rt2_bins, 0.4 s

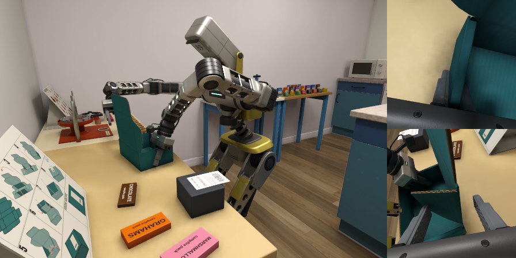R 517 -207 170, 9 78 -62, 99 -13 -2, 70. L 443 0 22, 42 3 -91, 6 -100 0, 9. Base. Camera 783 815 432, -53 -80 -29, -83 56 -2

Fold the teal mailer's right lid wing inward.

0 131 136 128 129 128 151 93 128 128 128 128 128 128 235 128 128 128
